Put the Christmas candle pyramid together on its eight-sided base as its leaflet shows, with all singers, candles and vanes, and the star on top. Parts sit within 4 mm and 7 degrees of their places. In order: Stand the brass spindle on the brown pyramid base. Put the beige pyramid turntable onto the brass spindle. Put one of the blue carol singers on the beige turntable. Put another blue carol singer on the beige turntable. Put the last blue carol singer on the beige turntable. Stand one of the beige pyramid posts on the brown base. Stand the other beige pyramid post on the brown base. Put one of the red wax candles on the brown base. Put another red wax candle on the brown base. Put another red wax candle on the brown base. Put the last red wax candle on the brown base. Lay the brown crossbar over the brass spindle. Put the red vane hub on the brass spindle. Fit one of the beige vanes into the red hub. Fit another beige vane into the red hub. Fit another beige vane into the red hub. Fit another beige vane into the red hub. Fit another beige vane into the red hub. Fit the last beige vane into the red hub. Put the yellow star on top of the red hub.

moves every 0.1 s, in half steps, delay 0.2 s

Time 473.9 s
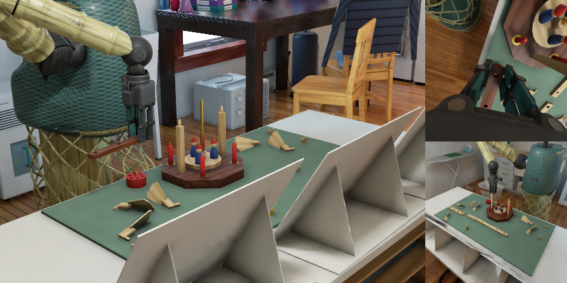C520 R451637656499600500578501438026e343528633

R579440550502508499500e578454526
R583440548500506500500e579458528
R586442545500506500500
R591446542502506499500
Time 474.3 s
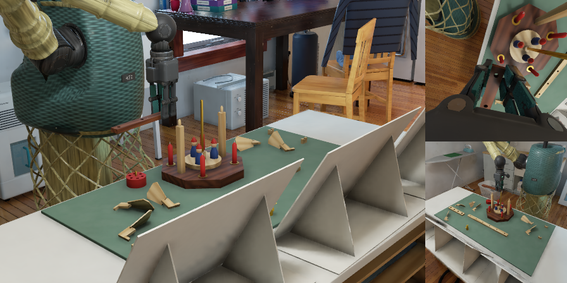C520 R467624667499600501575502434026e360516639

R593450537502504499500
R594454533499504498500e581478527
R591462527499504498500
R586472521502504499500
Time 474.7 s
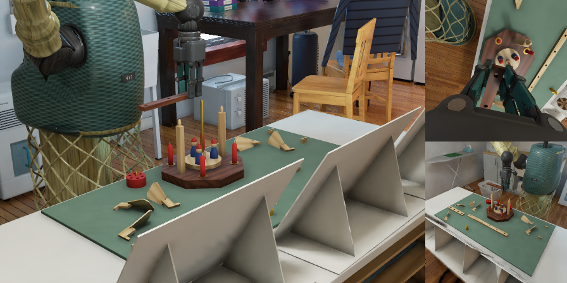C520 R486613676498600501573502432026e378508646

R573490513
R558504510
R536514504
R518518501
